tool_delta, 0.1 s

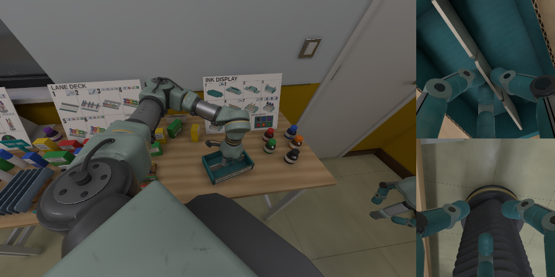R 485 420 113, 0 100 0, -23 0 -97, 40, tips 0 -28 147, 24 14 146, -24 14 147. L 88 527 344, -1 100 3, -39 -4 92, 5, tips 0 15 146, 8 -4 147, -8 -4 147. Base. Head 39 47. Camera 1409, 0 73 68, 100 0 0

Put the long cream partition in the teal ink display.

R500500500500500500501t500500500i500500500m500500500 L499500491500500500510t500505500i506496500m494496500 B500500500 E499500
